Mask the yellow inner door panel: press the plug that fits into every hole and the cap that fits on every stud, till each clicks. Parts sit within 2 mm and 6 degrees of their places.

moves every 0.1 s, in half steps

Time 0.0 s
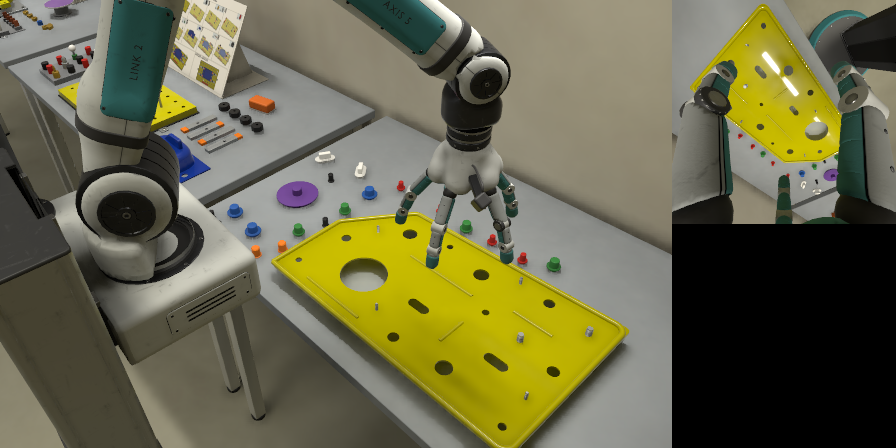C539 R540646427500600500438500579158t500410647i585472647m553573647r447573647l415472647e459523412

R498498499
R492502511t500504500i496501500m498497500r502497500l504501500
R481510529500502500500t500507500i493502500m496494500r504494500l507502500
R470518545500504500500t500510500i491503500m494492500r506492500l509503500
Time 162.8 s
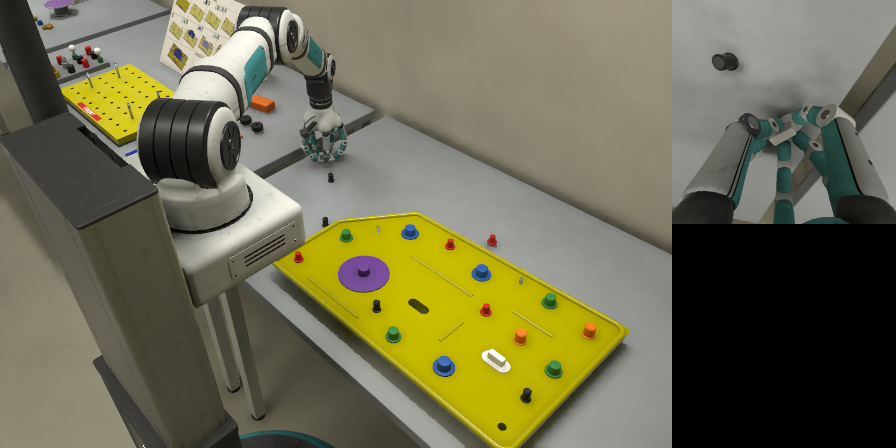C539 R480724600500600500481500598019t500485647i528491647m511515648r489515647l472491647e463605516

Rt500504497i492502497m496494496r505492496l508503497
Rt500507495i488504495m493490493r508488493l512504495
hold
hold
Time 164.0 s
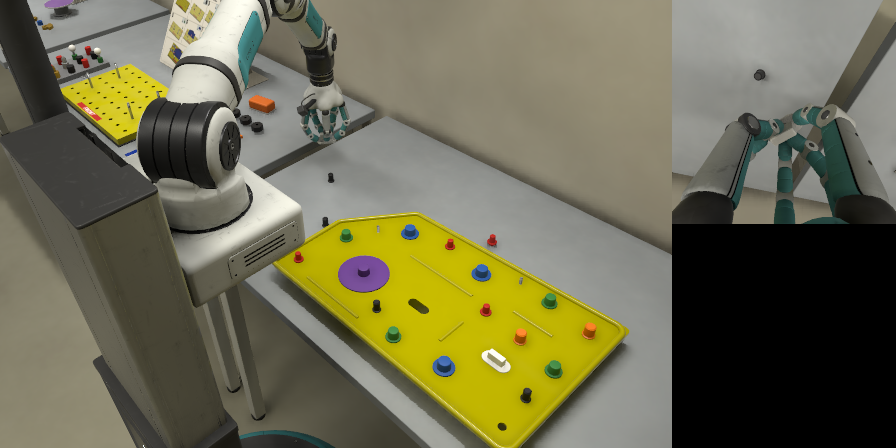C539 R483703591500600501489499599013t500486646i528492647m507510644r491515647l473490647e464578511

R534484400499516502500
R535494396497518500500
R535496396498520499500
R532498396500520500500
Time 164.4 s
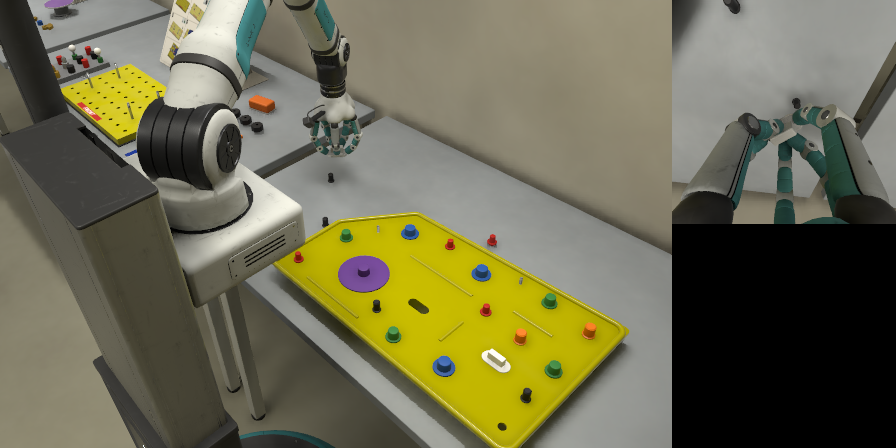C539 R490701569500600501503499600013t500486646i528492647m507510644r491515647l473490647e468563503

R532498396499520502500
R533498398497522500500
R533498398498522499500
R535500396500522500500
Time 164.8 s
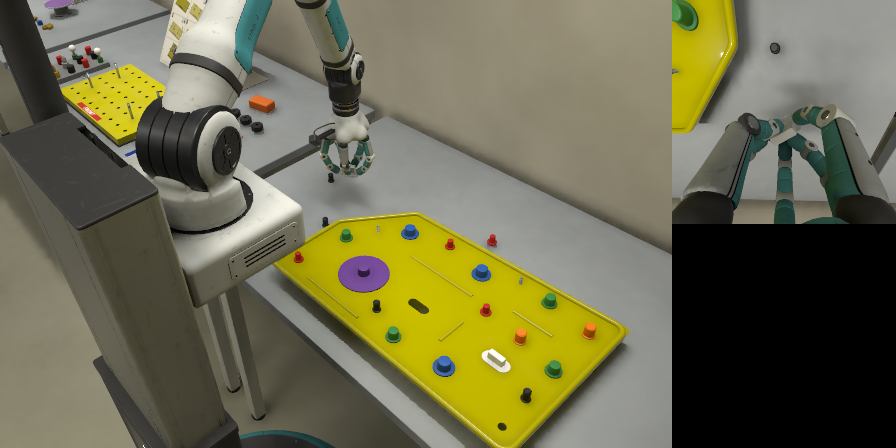C539 R498701547500600500519500598013t500486646i528492647m507510644r491515647l473490647e474554494

R535500396500524500500
R533498398498524499500
R533498398498522499500
R533498398500522500500
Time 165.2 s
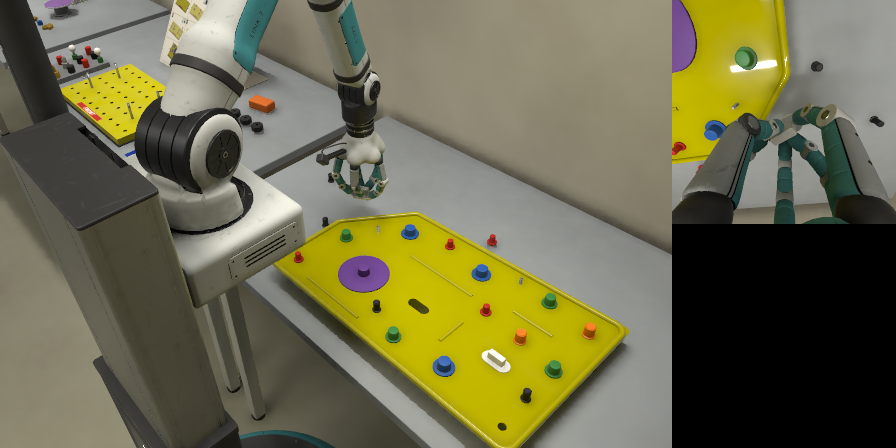C539 R505701525500600500536500593013t500486646i528492647m507510644r491515647l473490647e480548485

R533498398500524500500
R533498398500522500500
R533500395497522500500
R533500398497522500500
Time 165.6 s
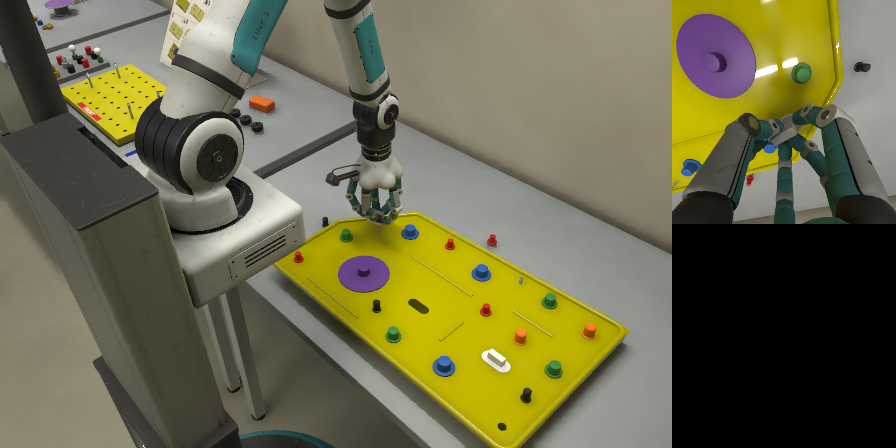C539 R512701503500600500552500586013t500486646i528492647m507510644r491515647l473490647e487544475

R533500398500520500500
R533498398500520500500
R532498396498520499500
R533500398498518499500
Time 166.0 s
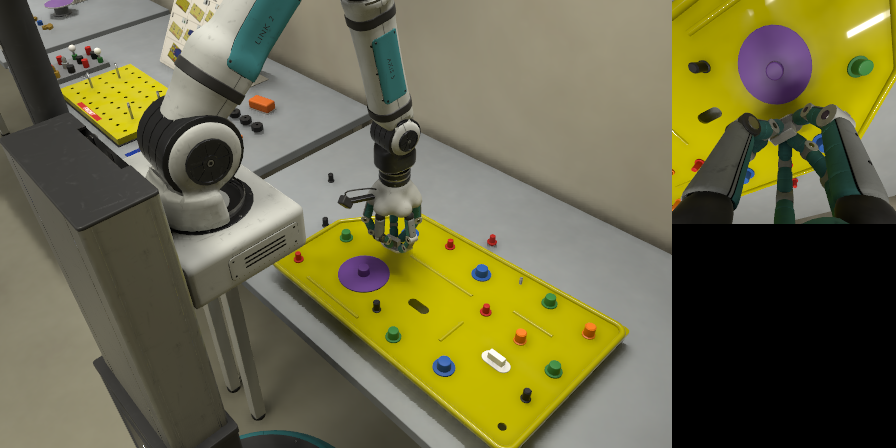C539 R520701481500600501564500577013t500486646i528492647m507510644r491515647l473490647e494541463

R533500398498516499500
R534498400498516499500
R530498408498514499500
R524500424500510500500
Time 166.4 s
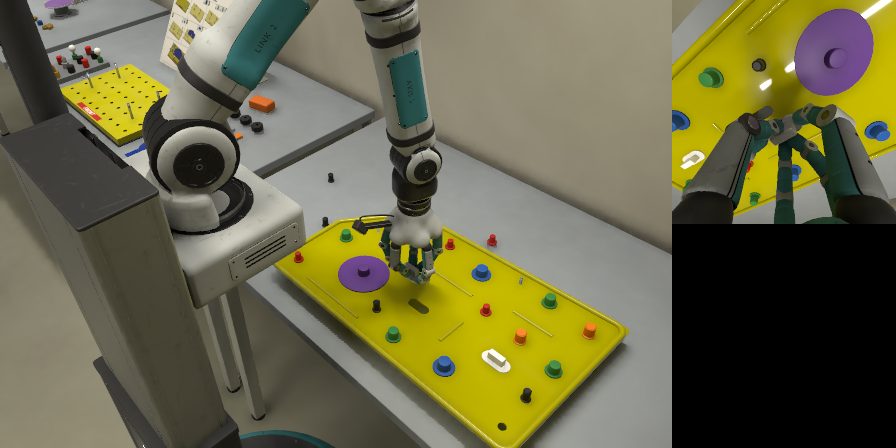C539 R527701460500600501573500569013t500486646i528492647m507510644r491515647l473490647e500541450

R518500444500506500500
R509498471
hold
hold
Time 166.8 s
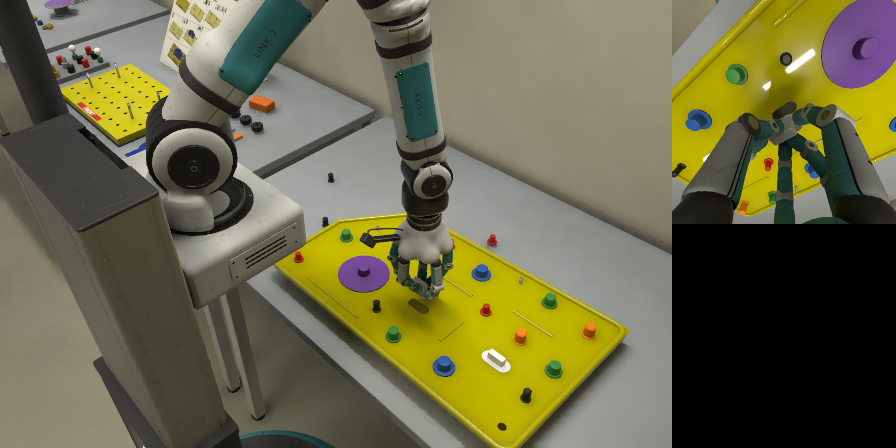C539 R529701452500600501575499567013t500486646i528492647m507510644r491515647l473490647e502541445

hold
hold
hold
hold
R498500499
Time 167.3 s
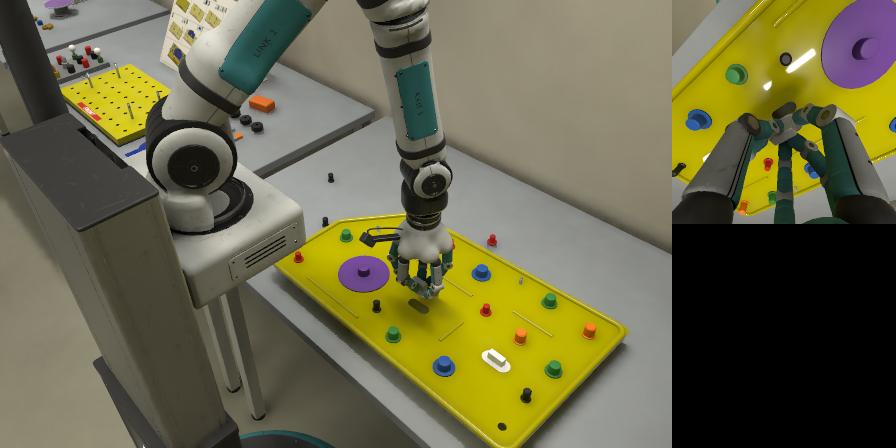C539 R529701453500600500575500567013t500486646i528492647m507510644r491515647l473490647e502541445

hold
hold
R498498499
hold
R498508499
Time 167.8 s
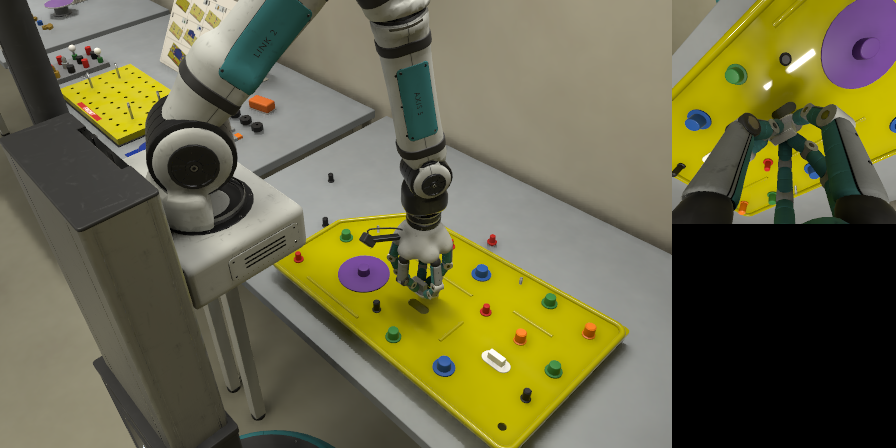C539 R529702453500600500575500567013t500486646i528492647m507510644r491515647l473490647e502541445

R500528500
R500542500
R500542500
R498532499
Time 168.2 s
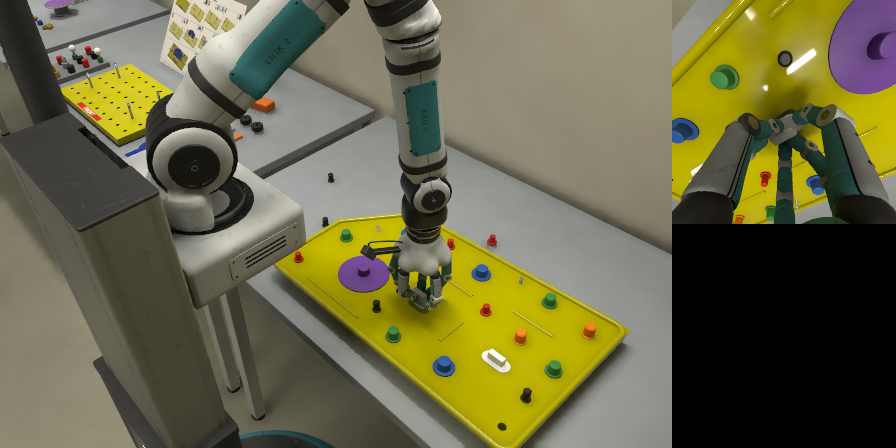C539 R529710453500600500575500567013t500486646i528492647m507510644r491515647l473490647e508547447

R498522499
R498518499
R498516499
R498518499
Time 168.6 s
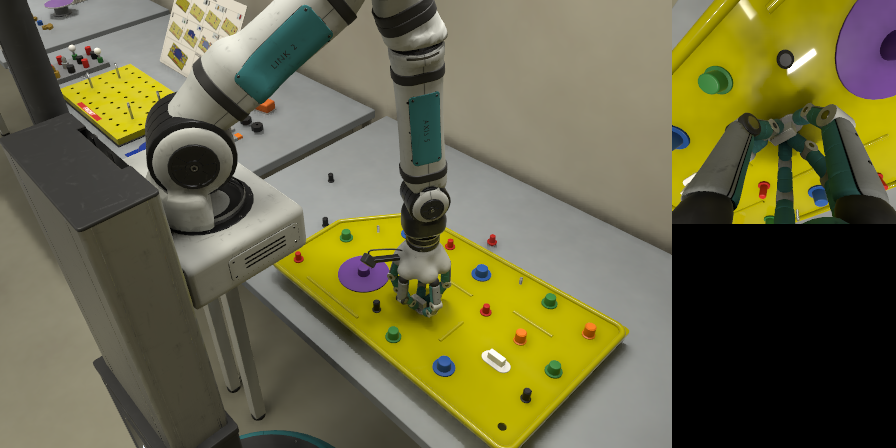C539 R529714453500600500575500567013t500486646i528492647m506510644r491515647l472490647e511551448

R498518499
R498520499
hold
hold
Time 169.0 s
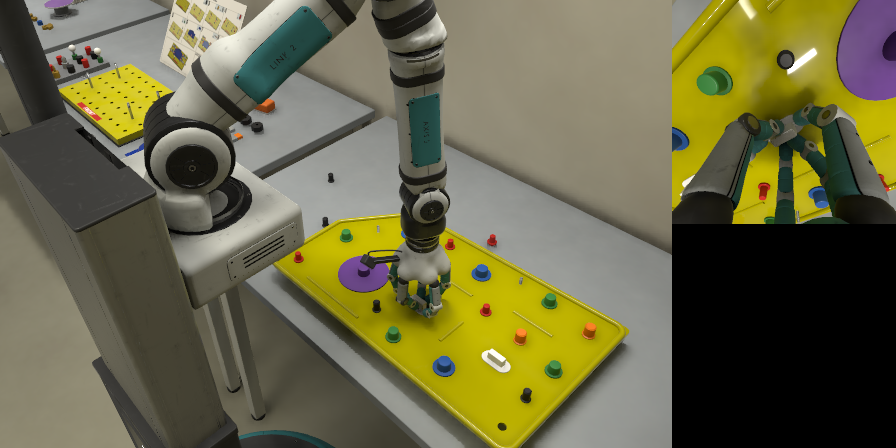C539 R529715453500600500575500567013t500486645i528492647m506510643r492516647l472491647e512552448

R498510499t500505498m499496498r505488494
R498504499t500500499i490502497m502500500r502493496l509503497
R498502499t500491501i496500499m507508502r495502499l504501499
R498500499t500485502i499499500m511513503r491508500l500501500
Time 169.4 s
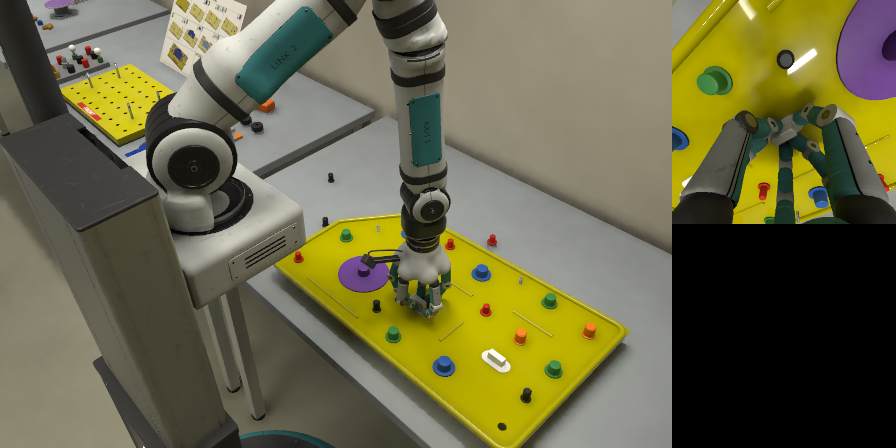C539 R529715453500600500575500567020t500481645i528492647m510514644r490516646l472491647e511552448

R498498499t500486502i500499500r490509501l499500500
R498494499r494507501
R498480499i500498500
R495462503500498500500i500499500
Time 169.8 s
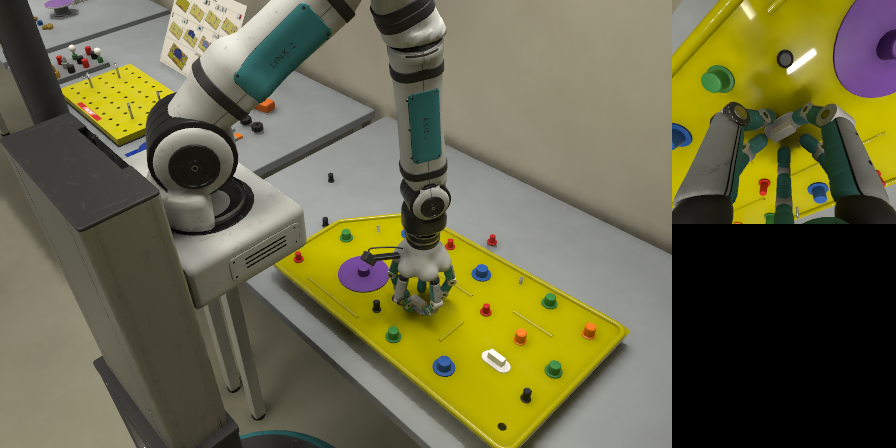C539 R529713453500600500575500567043t500470647i528491647m517523647r483524647l472491647e510550447

R480452527500492500500
R465454554500484500500t500503500i498501500m499499500r501498500l502501500
R450472575500480500500t500506500i495502500m497496500r503495500l505502500
R445490584500476500500t500506500i495502500
